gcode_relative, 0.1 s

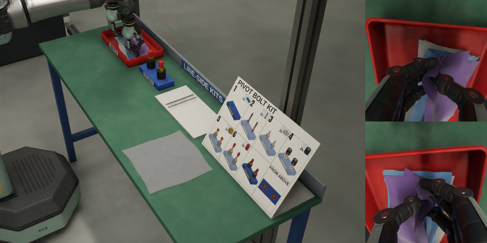R 661 -103 43, 10 0 -99, -99 2 -10, 0, tips 0 -8 143, 23 0 143, 0 8 148, -23 -4 144. L 663 77 49, 10 0 -99, 99 -1 10, 0, tips 0 14 143, 23 8 143, 0 -3 147, -23 5 143. Base. Camera -161 -1881 1224, 40 65 -64, 85 -52 0

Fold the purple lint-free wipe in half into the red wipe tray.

T1 G91 G1 X-0.2 Y0.1 Z-0.5
